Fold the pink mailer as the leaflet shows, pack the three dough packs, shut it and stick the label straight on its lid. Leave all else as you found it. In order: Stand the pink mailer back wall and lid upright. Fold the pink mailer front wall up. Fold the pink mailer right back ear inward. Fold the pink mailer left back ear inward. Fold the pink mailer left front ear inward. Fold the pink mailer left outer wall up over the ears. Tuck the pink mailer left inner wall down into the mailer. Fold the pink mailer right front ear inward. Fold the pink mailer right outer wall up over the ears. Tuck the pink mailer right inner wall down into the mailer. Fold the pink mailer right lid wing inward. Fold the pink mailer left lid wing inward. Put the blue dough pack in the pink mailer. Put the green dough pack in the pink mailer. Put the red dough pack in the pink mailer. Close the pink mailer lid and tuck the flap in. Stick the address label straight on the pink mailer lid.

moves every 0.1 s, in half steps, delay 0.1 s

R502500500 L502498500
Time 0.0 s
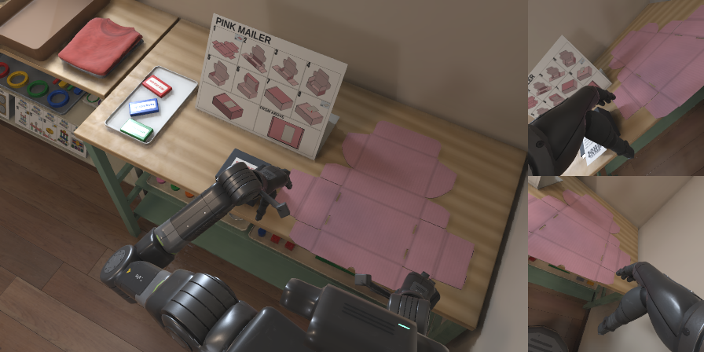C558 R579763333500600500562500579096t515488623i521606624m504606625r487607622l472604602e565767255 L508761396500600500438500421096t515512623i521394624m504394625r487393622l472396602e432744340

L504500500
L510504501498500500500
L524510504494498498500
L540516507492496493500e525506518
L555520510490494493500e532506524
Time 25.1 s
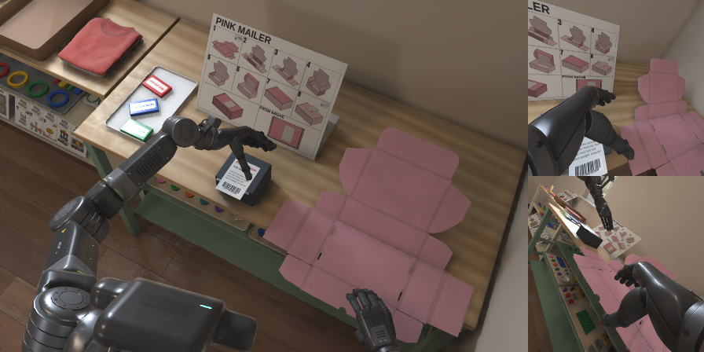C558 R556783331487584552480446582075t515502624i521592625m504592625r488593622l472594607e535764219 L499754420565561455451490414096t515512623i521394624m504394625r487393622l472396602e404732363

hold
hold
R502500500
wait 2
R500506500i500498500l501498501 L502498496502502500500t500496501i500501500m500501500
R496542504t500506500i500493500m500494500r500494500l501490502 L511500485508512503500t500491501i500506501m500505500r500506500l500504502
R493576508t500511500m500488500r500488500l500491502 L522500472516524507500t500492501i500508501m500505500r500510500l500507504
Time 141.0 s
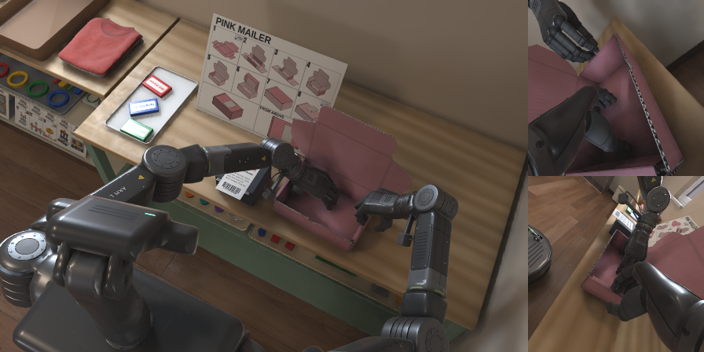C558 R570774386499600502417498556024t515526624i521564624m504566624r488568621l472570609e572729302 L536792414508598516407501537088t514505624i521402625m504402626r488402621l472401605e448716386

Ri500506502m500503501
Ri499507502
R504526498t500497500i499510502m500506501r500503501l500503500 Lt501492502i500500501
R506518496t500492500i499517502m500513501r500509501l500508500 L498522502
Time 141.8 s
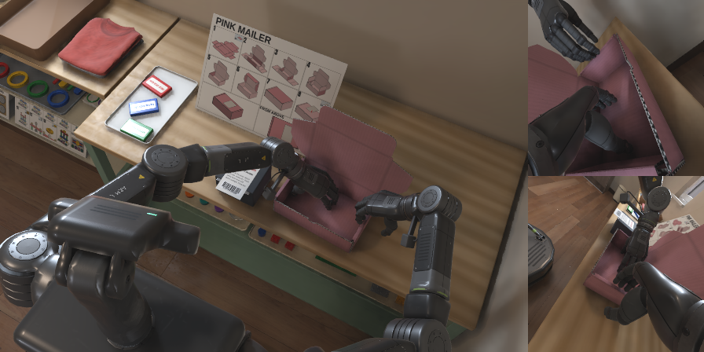C558 R573773384499600500417500556057t515514625i520588626m505584626r488580622l473582610e573728301 L536792414508599515407502537089t515506624i521402626m504402626r488402621l472401605e448716387

R536474495491528513500i501491501m499496500l499503500 Lt500482502i500507501m500504500
R530488500489534515500i501488501
R530490504491534515500 Lt500484502i500507501
R532490504491534515500m500498500 Lt500487502i500505501
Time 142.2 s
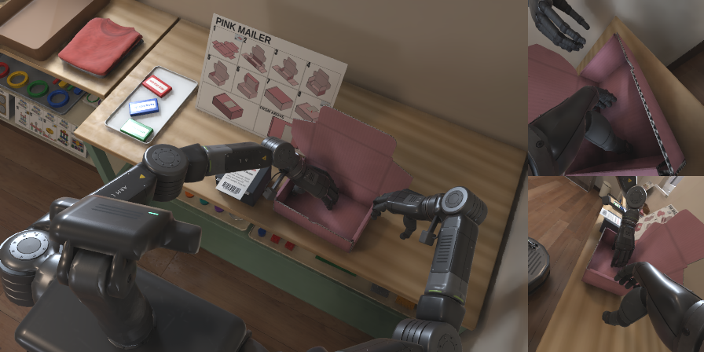C558 R581766381491600496428496569064t515508624i521588625m504587625r488586622l472588609e576725300 L537792414508599515407501537087t515506624i521401626m504406625r488402621l472401605e448716387

R530492504491534515500 Lt500490501m500499500
R530492502491536517500 Lt500492501i500503501m500498500
R530492502491536517500 Lt500494501
R532490502491534515500e508488495 Lt500495501i500502500m500498500
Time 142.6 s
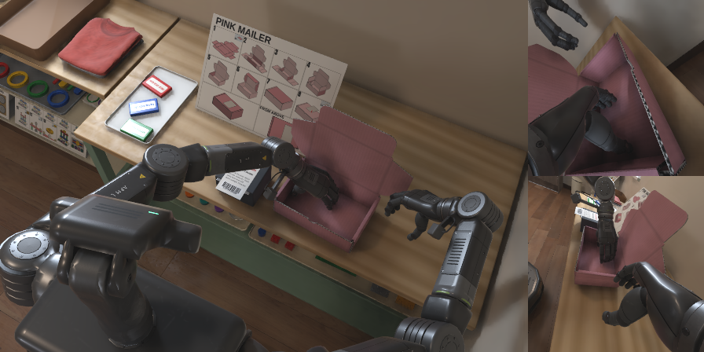C558 R587764382478597493448494585062t515508624i521586625m504586625r488586622l472588609e576724299 L537792414508598515407502537087t515505624i521401626m504405626r488402621l472401605e448716387

R532490502491534515500
R532492500491534515500
R530492500491534517500 Lt500494501
R530492500491536517500
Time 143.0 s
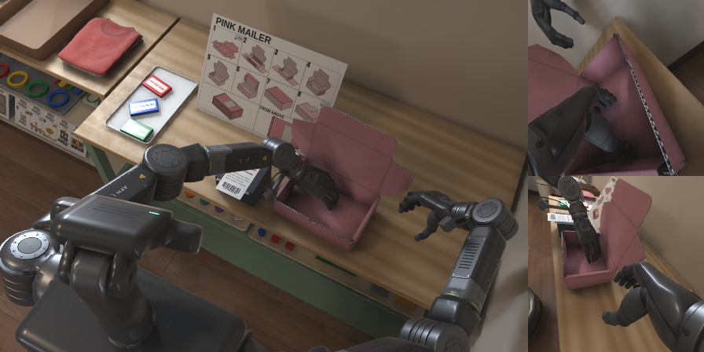C558 R593762382465594494471495596062t515508624i521586625m504585625r488586622l472588609e578722299 L537792414508598515407502537089t515506624i521402625m504403626r488402621l472401605e448716387

R528492502491536517500
R519494507495534516500 Lt500495501
R513494515499534516500
R504496520503534516500 L492522501i500501500
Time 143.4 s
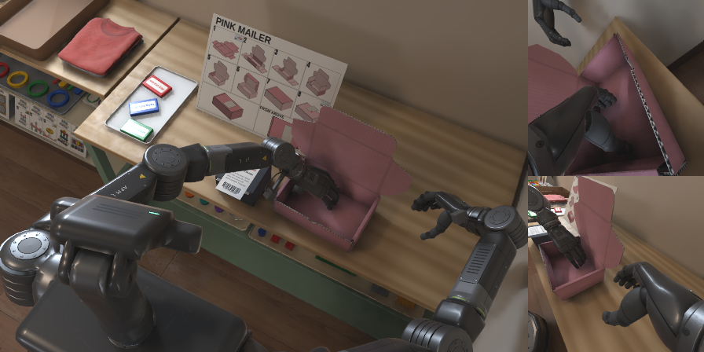C558 R598760382453588499497499600062t515508624i521585625m504585625r488586622l472588609e578721297 L537792414508598515407502537089t515506624i521402625m504403626r488402621l472401605e448716387

R500496522503536516500
R498496522505536516500 Lt500496501
R498496524505536516500
R498496524505534516500 Li500500501
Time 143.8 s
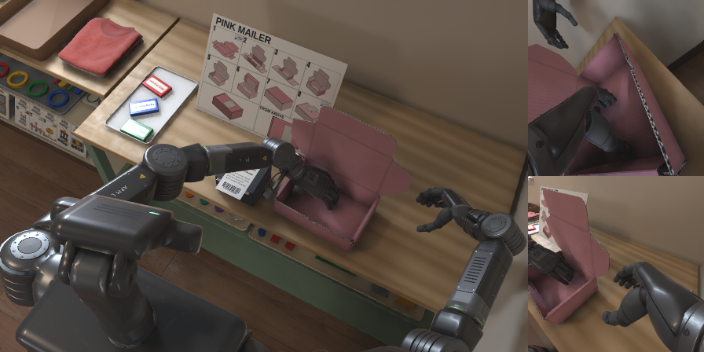C558 R599759387444582514522498598062t515508624i521585625m504585625r488586622l472588609e578725293 L537792414508598515407502537089t515506624i521402625m504403626r488402621l472401605e448716387

R498496524505534516500
R498496524505536518500
R494500524505534516500e496512478 Lt500492501i500503500m500501500
R478508528503522510500e495512488 Lt500489502i500504501m500502500
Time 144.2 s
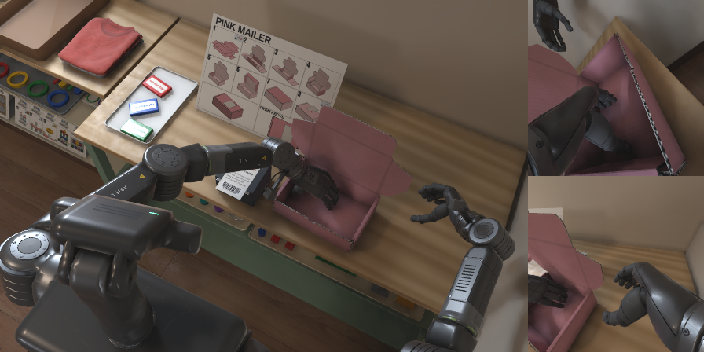C558 R598758392440574531545499589062t515508624i521585625m504585625r488586622l472588609e577729289 L537792414508598515407502537088t515506624i521402626m504403626r488402621l472401605e448716387

R460518531 Lt500488502i500505501
R447526536 Lt500489502
R450522530 Lt501490501i500504500
R456516503500490500500
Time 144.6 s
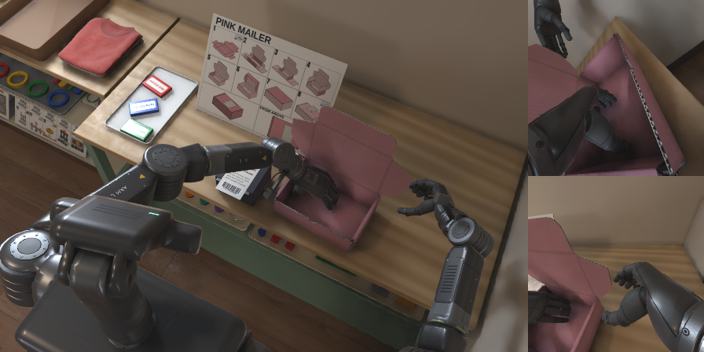C558 R591761398440571538554500584062t515508624i521585625m504585625r488586622l472588609e575732288 L537792414508598515407501537087t515505624i520401626m504405626r488402621l472401605e448716387

R464508469500482500500 Lm500499500
R470500450500478500500 Lt500492501i500504501
R468502447500476500500 Lt500494501i500503501
R471502462502472500500 Lt500495501m500499500
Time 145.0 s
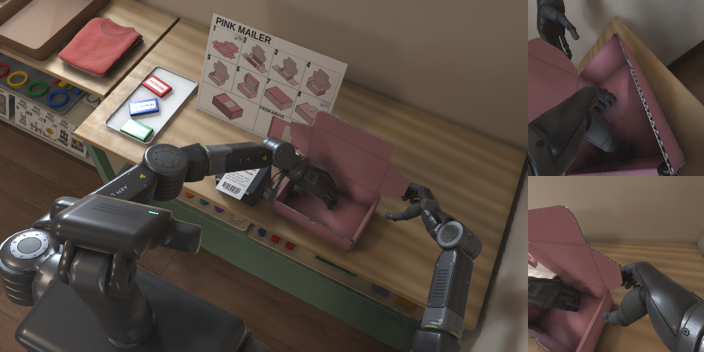C558 R584763394437571532546500589064t515508624i521588625m504586625r488586622l472588609e574734284 L537792414508598516407501537088t515505624i521401625m504404626r488402621l472401605e448716387

R473502480504468500500i500496500
R474502496508466499500i500494500 Lt500496501i500502500m500499500
R471502506510464499500i501493501 Lt500496501
R471500518512466501500i502493501 Lt500496501i500501500
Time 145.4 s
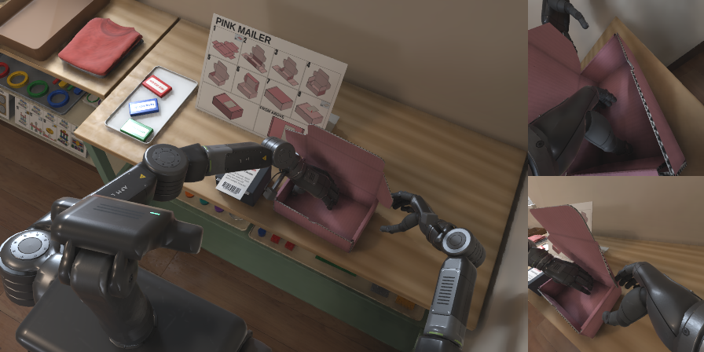C558 R578764387432571521526497596064t515508624i520589625m504586625r488586622l472588609e574735284 L537792414508599515407502537089t515506624i521402625m504404626r488402621l472401605e448716387

R472498532514468503500i502493501
R477498544516470501500i502495500 Lt500496501m500499500
R483498545514476501500i502498500
R493500508500496500500i502502500
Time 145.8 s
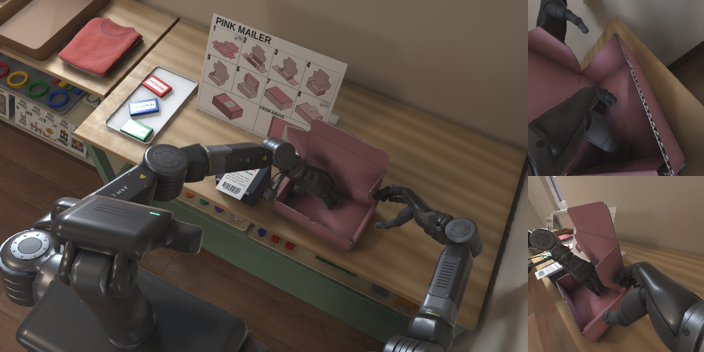C558 R574764392428568512505487599060t515508624i521580626m504585625r488586622l472588609e571735296 L537792414508598515407502537089t515506624i520402625m504403626r488402621l472401605e448716387

R505502464488518499500i501504500 Lt500495501
R528502446486526499500i501504500 Lt500493501i502501501m500501500
R548498453488522499500i500504500 Lt500492501i501502501
R557498464490518499500i500503500
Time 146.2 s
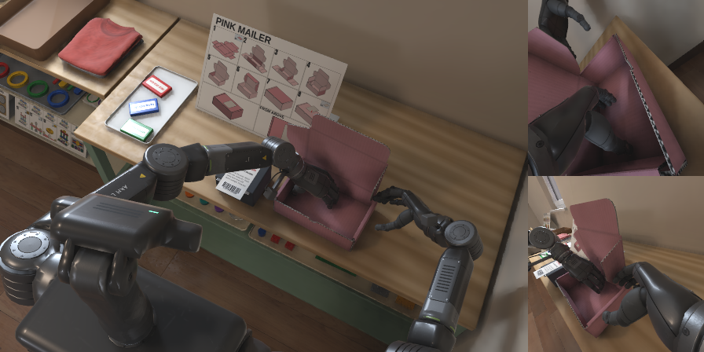C558 R575764388429569514511491599061t515508624i522583626m504585625r488586622l472588609e572735289 L537792415508598516407501537089t515506624i519402625m504403626r488402621l472401605e448716387

R555498468492516497500i499502500e518480467
R536500479494510498500
Ri499500500 Lt500494501i502502500
Lt500495501
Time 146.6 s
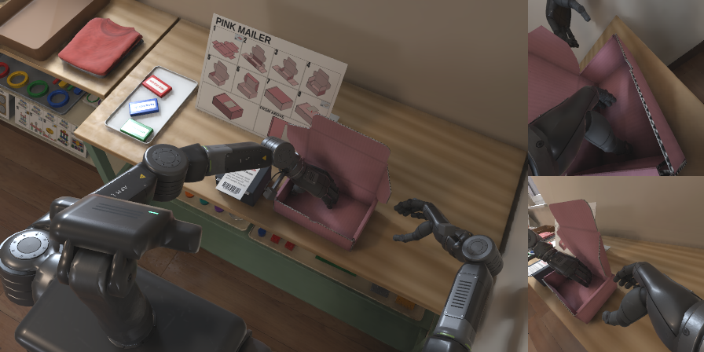C558 R586763381432571518522496598062t515508624i522586626m504585625r488586622l472588609e575732283 L537792415508598516407501537089t515506624i519402626m504403626r488402621l472401605e448716387

Lt500496501i502501500m500499500
R496500502t500497500i500503500m500504500r500503500l500503499 L492516497
R481498489503488492500t500491500i500509500m500509500r500509500l500508497 L490488495t500496501r500499500
R464494475503476484500t500490500i500510500m500510500r500510500l500508497 L489454491t500498501i502500501m500499500l500499500
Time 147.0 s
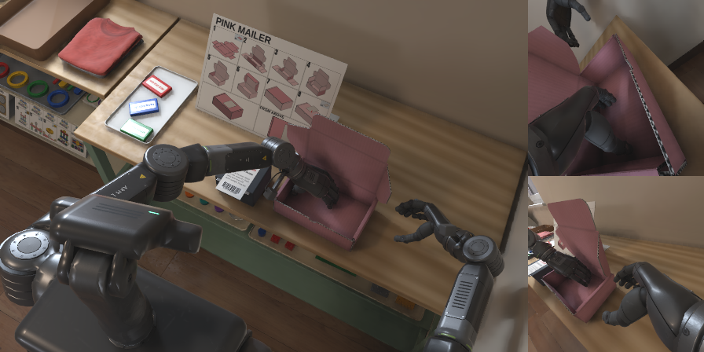C558 R586764381432571518522496598063t515508625i521586626m504586625r488587622l472588609e576732283 L537792415508598516407501537089t515506624i519402625m504403626r488402621l472401605e448716387

R452490466506470478500 L491420489t500501500m500498500r500498500
R447490464506470478500l500502499 L489408487t500502500i500499500
R446490472505470480500 L489412487
R445492486505470480500l500501500 L485418491498500500500
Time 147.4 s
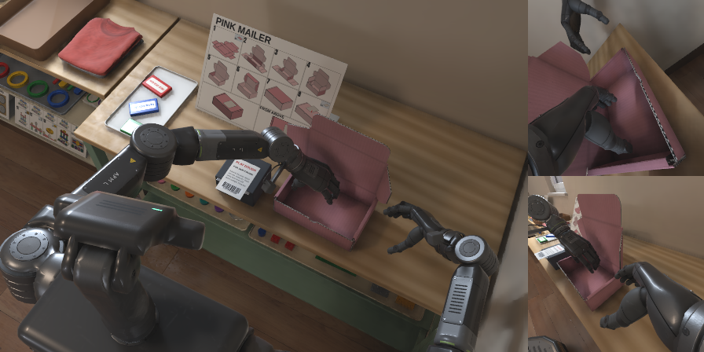C558 R578763375439579509503491600083t515498624i521596626m504596625r488596622l472596606e576732277 L535780413508598516407501537089t515505625i521401626m504401626r488401621l472402606e440706394

R442492502503470480500l500500501 L456436503492494497500
R439492511504470478500l501500500 L421458516484488495500
R435490515506468478500l500499500 L398472522481484493500
R435492513505470480500l500501500 L396474520481484491500
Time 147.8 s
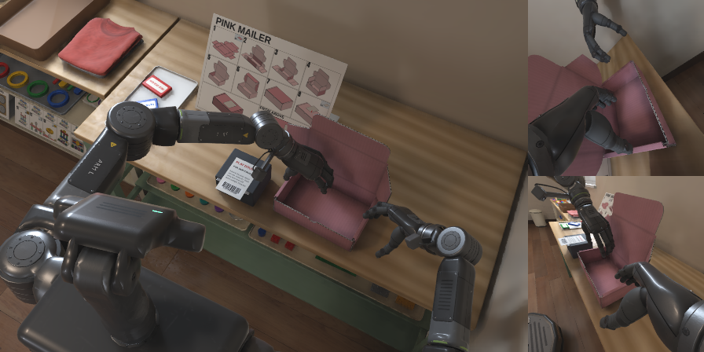C558 R567762374451587499480489597083t515497624i521596626m504596625r488597622l473596607e576732278 L527767413509599511406505533090t515506625i521401626m504401626r488400621l472402606e428697400

R439492511505470480500 L400474519483484491500
R439494510506470478500 L400472519481484493500
R437492511506470478500 L400474521481484493500
R437492511503470480500 L398474520481484493500
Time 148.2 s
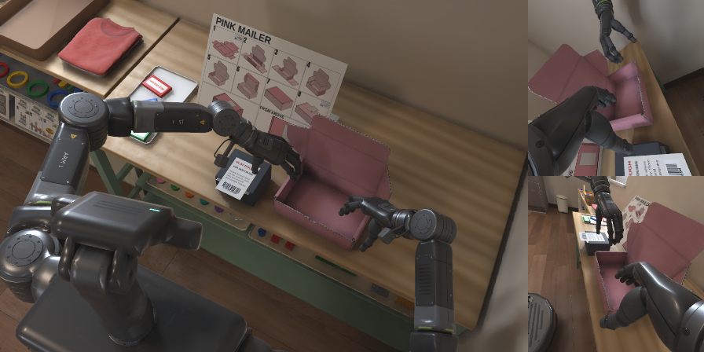C558 R555761377465593494458490590083t515498624i521596626m504596625r488597622l473597606e575732283 L506761417515599500403514521090t515506625i521401626m504401626r488400621l472402606e405696403

R437492513505470480500 L398474518481484493500
R441494512505472480500 L400474519481484493500
R462496505503482486500 L400476519481484493500
R486496501 L406476517482486493500
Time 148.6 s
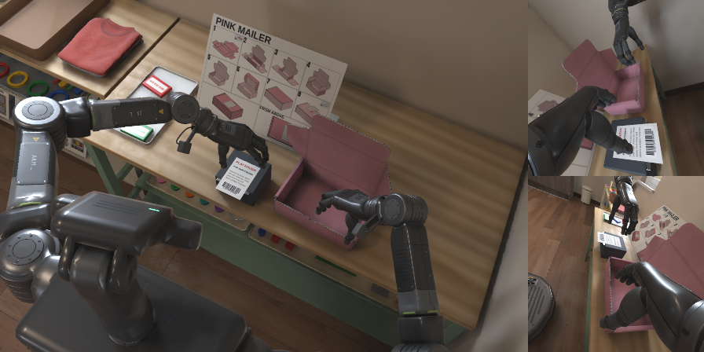C558 R543761379480598491439495579083t515498624i521596626m504596625r488597622l472597606e574732291 L486756420521597489403522507090t515506625i521401626m504401626r488400621l472402606e384696400

L441484512488492495500
L478492502
hold
hold
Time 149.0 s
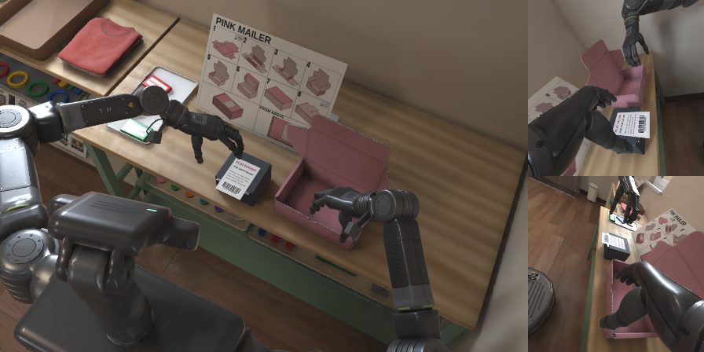C558 R541760379483598491436496577083t515498624i521596626m504596625r488597622l472597606e573732292 L473753423526595482404526498090t515506625i521401626m504401626r488400621l472402606e373697396

hold
hold
R498496496
R496496494 L496496496
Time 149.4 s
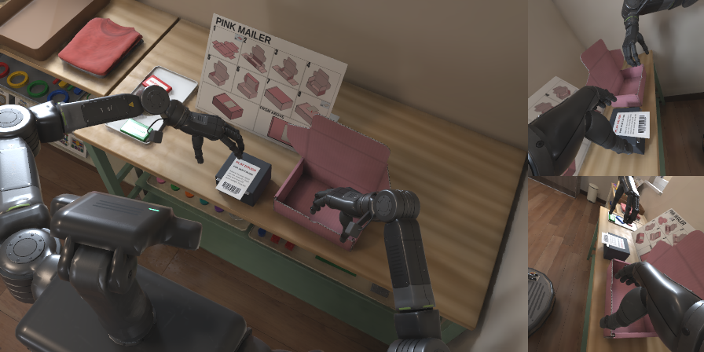C558 R541760379483598491436496577083t515498624i521596626m504596625r488597622l472597606e573732292 L474753423526595482403526499090t515506625i521401626m504401626r488400621l472402606e373697396

hold
hold
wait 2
L502496496
L508492495500500494500
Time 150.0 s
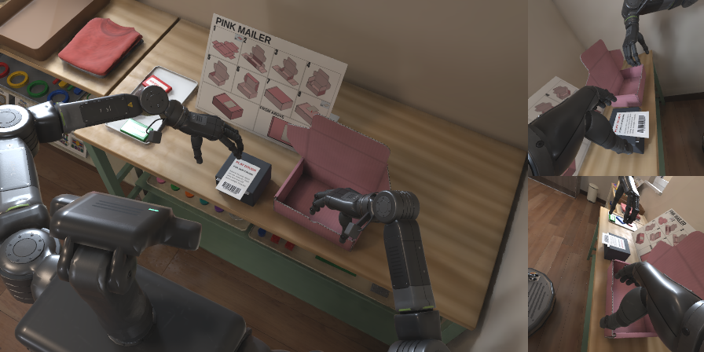C558 R541760379483598491436496577083t515498624i521596626m504596625r488597622l472597606e574732292 L473753422526595482403526499090t515506625i521401626m504401626r488400621l472402606e372697395

L517486493501502488500
L525480490501504482500
L533474488504504478500
L539466489504502472500e504514500
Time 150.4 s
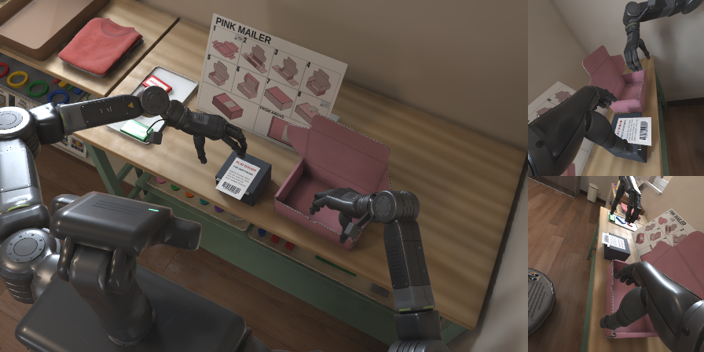C558 R541760379483598491436496577083t515498624i521596626m504596625r488597622l472597606e574732292 L477750421532593482405533500090t515506625i521401626m504401626r488400621l472402606e373698395

L543460489504500468500e506516500
L545452491505498464500e506524498
L544446495505496460500e504532494
L542442503507492456500e504536494
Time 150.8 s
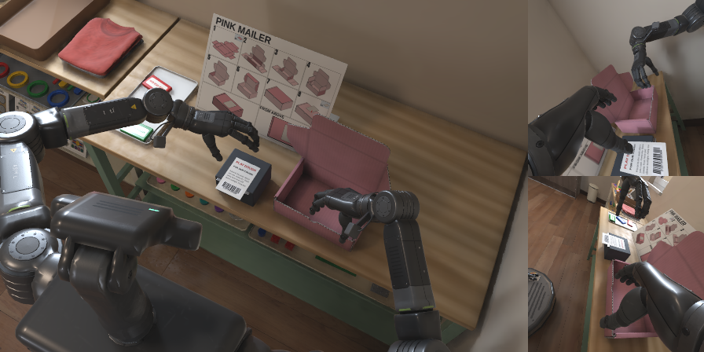C558 R541760379483598491436496577083t515498624i521596626m504596625r488597622l472597606e574732292 L486742420551585485415552502090t515506625i521401626m504401626r488400621l472402606e374702395

L537440511507486456500e505538492
L531440518507482458500e503542490
L524440526507476460500e505544488
L513448535505470464500e501548484
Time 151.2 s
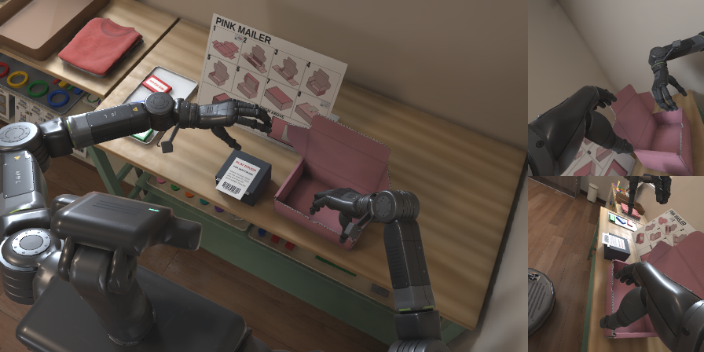C558 R541760379483598491436496577083t515498624i521596626m504596625r488597622l472597606e574732292 L495729423575566495434575499090t515506625i521401626m504401626r488400621l472402606e374709394

L503456544502466470500e501548482
L492468550500464476500e500550478
L482480553497462482500e500552476
L472494552495462490500e496552472
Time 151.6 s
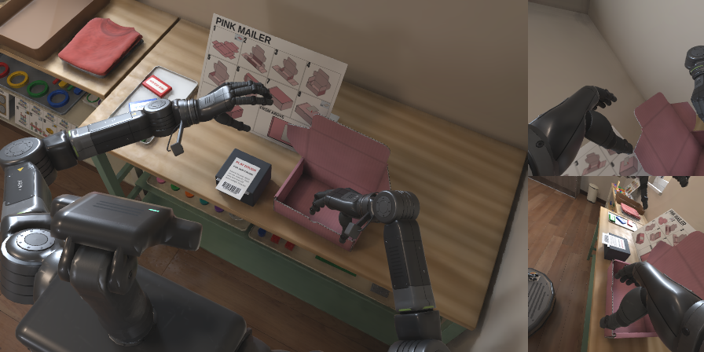C558 R541760379483598491436496577083t515498624i521596626m504596625r488597622l472597606e574732292 L497720432586548515453587488090t515506625i521401626m504401626r488400621l472402606e374718390

L466510548492464495500e496552470
L459522543490468501500e495550465
L453536535487472507500e493548463
L450542526485478513500e489544461
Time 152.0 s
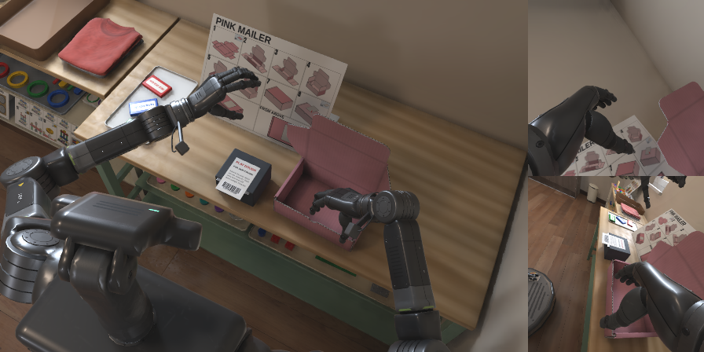C558 R541760379483598491436496577083t515498624i521596626m504596625r488597622l472597606e574732292 L490721443582547533462588472090t515506625i521401626m504401626r488400621l472402606e373728384

L447548516485486517500e487540461
L439552508484492521500e483534461
L438550495484500523500e479528462
L439540485484508521500e477518464
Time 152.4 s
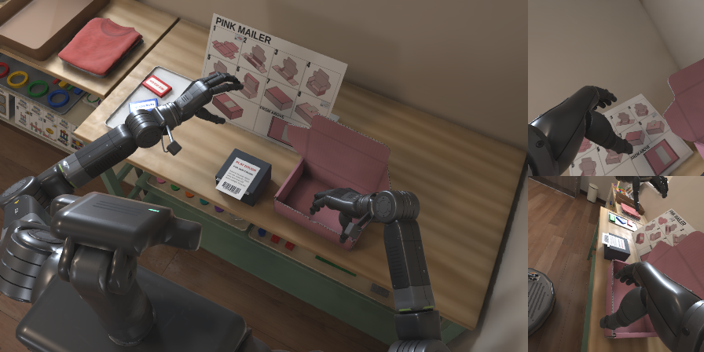C558 R541760379483598491436496577083t515498624i521596626m504596625r488597622l472597606e574732292 L478732448572559536456579457090t515506625i521401626m504401626r488400621l472402606e370736376

L440534475487514519500e474514466
L444522466491520515500e474508468
L449514460495524512500e476508472
L455500457500526506500e478504474
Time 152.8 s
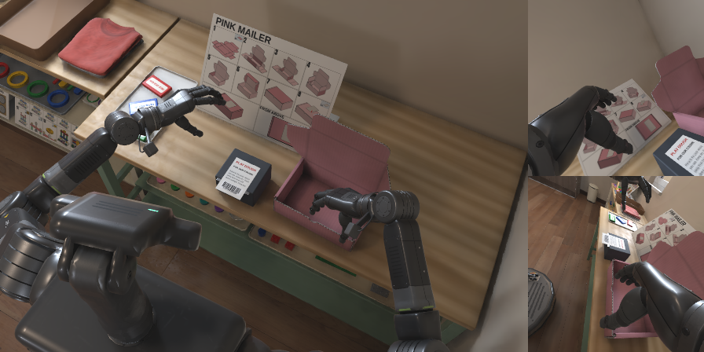C558 R541760379483598491436496577083t515498624i521596626m504596625r488597622l472597606e574732292 L466740443566571524443568455090t515506625i521401626m504401626r488400621l472402606e365739369

L459494455502526502500e478504476
L463486455504526498500
L467484459506524498500
L471480464506522496500
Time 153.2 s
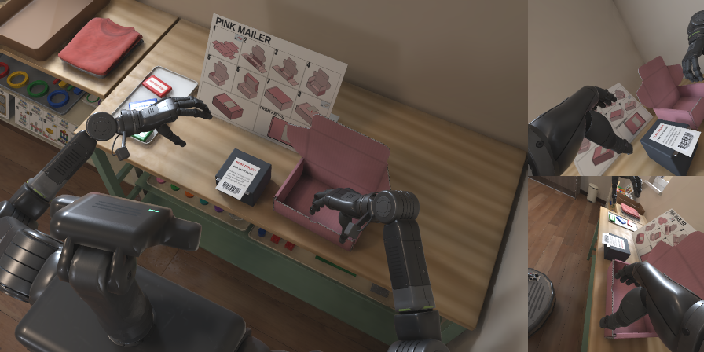C558 R541760379483598491436496577083t515498624i521596626m504596625r488597622l472597606e574733292 L457740433568572513434567467090t515506625i521401626m504401626r488400621l472402606e360740364

L474482468506520494500
L480484472506516494500e491498489
L486486479506512494500e490494493
L489488485504508496500e492496495
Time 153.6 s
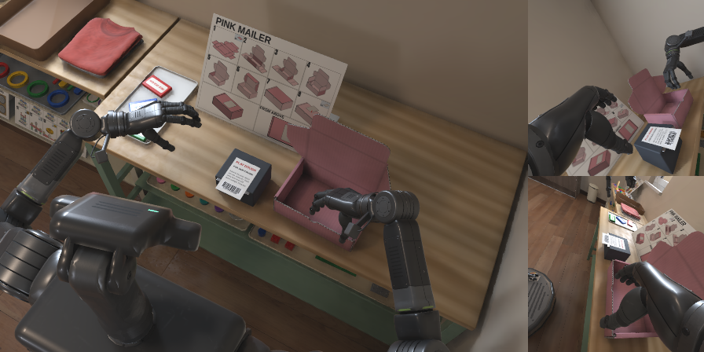C558 R541760379483598491436496577083t515498624i521596626m504596625r488597622l472597606e574732292 L452736426571570507433571480090t515506625i521401626m504401626r488400621l472402606e358741360

L493494491502506498500
hold
hold
hold
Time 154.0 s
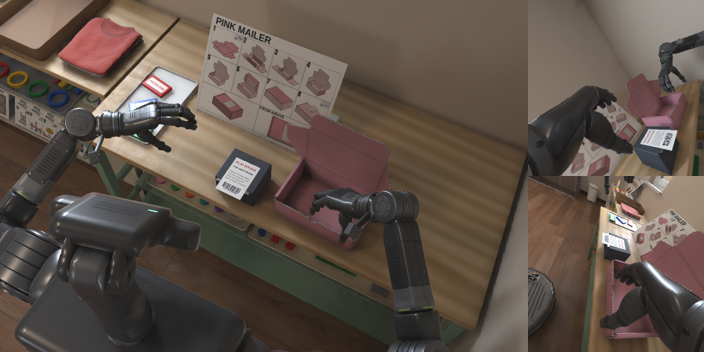C558 R541760379483598491436496577083t515498624i521596626m504596625r488597622l472597606e574732292 L450735424573568505433573484090t515506625i521401626m504401626r488400621l472402606e357740360

hold
hold
hold
L502498498
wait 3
B503502495
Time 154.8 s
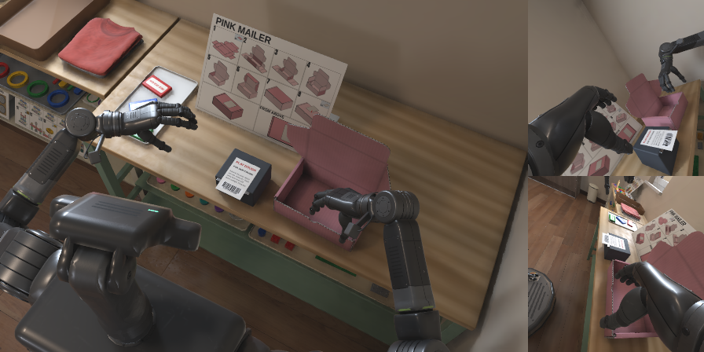C558 R541760379483598491436496577083t515498624i521596626m504596625r488597622l472597606e574732292 L450735425573568505433573484090t515506625i521401626m504401626r488400621l472402606e357740360

B509506481
B517512462
B524516446
B529519437
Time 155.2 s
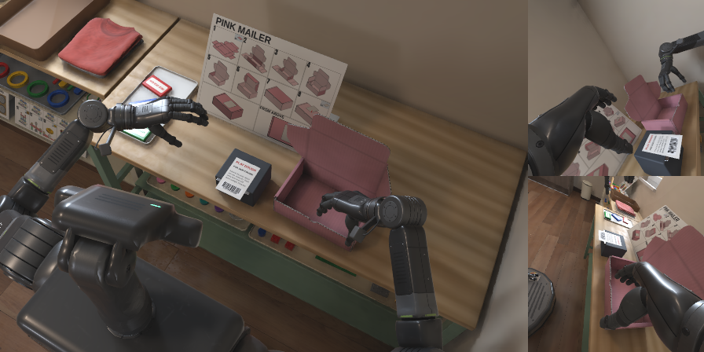C558 R546760377483598493442496581083t515498624i521596626m504596625r488597622l472597606e573732290 L459734429573568500432573489090t515506625i521401626m504401626r488400621l472402606e360740369

L502500506 B531520435
B528519440
B523515451
B515510467
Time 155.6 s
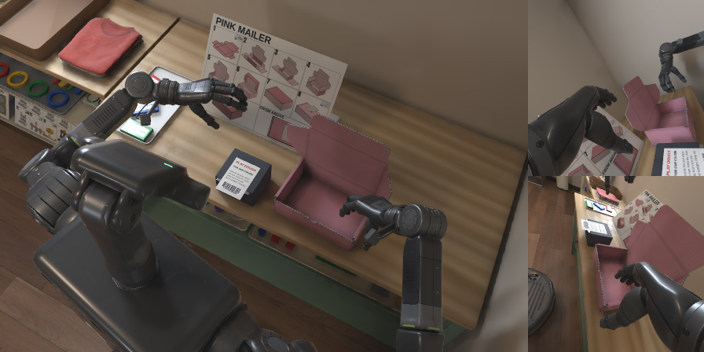C558 R558760375482598495457496590083t515498624i521596626m504596625r488597622l472597606e569732283 L482735442572568486431573501090t515506625i521401626m504401626r488400621l472402606e374740399

hold
hold
hold
hold
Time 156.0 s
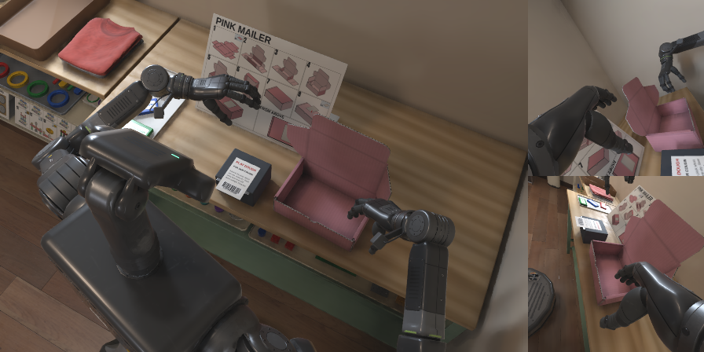C558 R561760373481598496461496592083t515498624i521596626m504596625r488597622l472597606e568732281 L487734443571568484431573504090t515506625i521401626m504401626r488400621l472402606e380740408

hold
hold
hold
hold
